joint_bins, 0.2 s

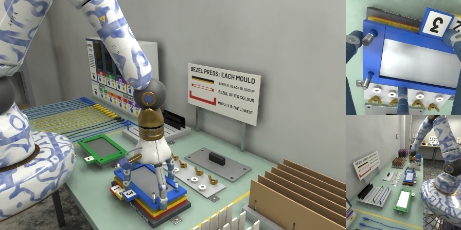R joints 39 31 3 123 -4 27 -112, 363 -225 56, -1 0 -100, 19 98 0, 118, tips 0 -66 149, 59 32 148, -60 33 148. Torso joints 574. Base. Camera 96 -732 473, 51 78 -35, 83 -55 -2

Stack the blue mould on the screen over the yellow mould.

128 132 128 128 127 125 128 186 128 128 128 128 128 128 128 128 128 128 128 128 128
